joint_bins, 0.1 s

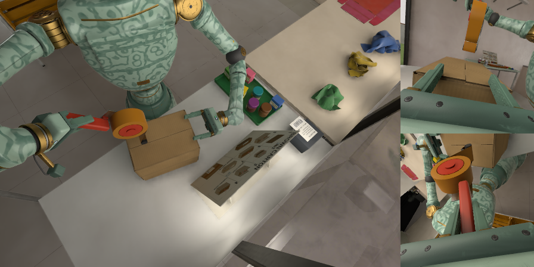R joints 115 40 -90 72 -83 135 -14, 461 -179 1215, -47 54 -69, 2 -78 -62, 22. L joints 32 43 -42 86 -46 76 -127, 457 131 963, 4 -98 19, -100 -4 0, 90. Torso joints 321. Base. Camera 804 7 1765, -35 17 -92, 33 94 5

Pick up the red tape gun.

126 119 133 129 132 118 144 0 128 128 128 128 128 128 128 209 128 128 128 128
